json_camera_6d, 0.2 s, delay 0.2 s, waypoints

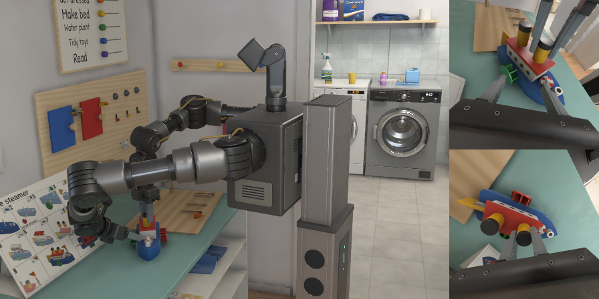R -273 239 1738, 2 97 25, 69 17 -70, 27. L -327 295 1713, 52 33 79, 80 14 -59, 72. Base. Camera 792, -2 -97 -26
{"right": {"position": [-0.273, 0.239, 1.738], "rotation": [0.720, -0.190, 0.667, 0.693, 0.170, -0.700], "gripper": 0.027}, "left": {"position": [-0.327, 0.295, 1.713], "rotation": [0.302, -0.934, 0.191, 0.797, 0.137, -0.589], "gripper": 0.072}, "base": [0.000, 0.000, 0.000]}

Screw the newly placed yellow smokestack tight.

{"right": {"position": [-0.272, 0.239, 1.739], "rotation": [0.765, -0.177, 0.619, 0.644, 0.184, -0.743], "gripper": 0.000}, "left": {"position": [-0.327, 0.295, 1.713], "rotation": [0.302, -0.934, 0.192, 0.797, 0.137, -0.588], "gripper": 0.072}, "base": [0.000, 0.000, -0.001]}
